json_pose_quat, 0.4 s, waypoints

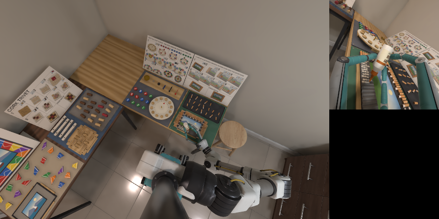R 362 -30 72, 54 84 -10, 84 -52 17, 37, tips 0 -28 199, 20 12 199, -20 12 199. Camera 26 13 1179, 33 15 -93, 39 -92 0
{"arm": {"position": [0.362, -0.030, 0.072], "rotation": [0.270, -0.620, -0.409, -0.613], "gripper": 0.037, "thumb": [0.000, -0.028, 0.199], "index": [0.020, 0.012, 0.199], "middle": [-0.020, 0.012, 0.199]}}

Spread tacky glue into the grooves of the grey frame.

{"arm": {"position": [0.363, -0.034, 0.077], "rotation": [0.269, -0.620, -0.409, -0.613], "gripper": 0.021, "thumb": [0.000, -0.021, 0.198], "index": [0.019, 0.008, 0.199], "middle": [-0.019, 0.008, 0.198]}}
